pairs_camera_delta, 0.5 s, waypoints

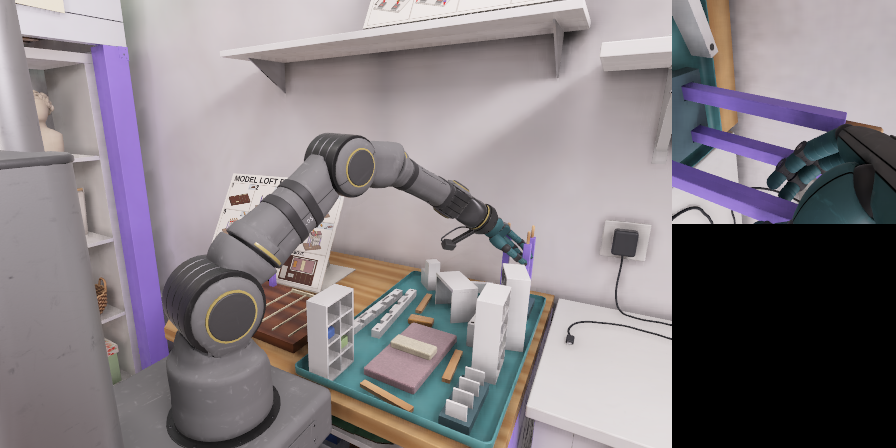R 401 74 871, 64 74 -22, 54 -22 81, 25, tips 12 20 104, 20 58 105, 5 58 106. Base. Camera 438, -2 -97 -26

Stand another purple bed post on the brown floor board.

position x=+2 y=+2 z=+0 rotation rx=+0.0 ry=+0.0 rz=-0.1 grip=-10 thumb thumb_x=+0 thumb_y=+4 thumb_z=+0 index index_x=+0 index_y=-5 index_z=+0 middle middle_x=+0 middle_y=-6 middle_z=-1
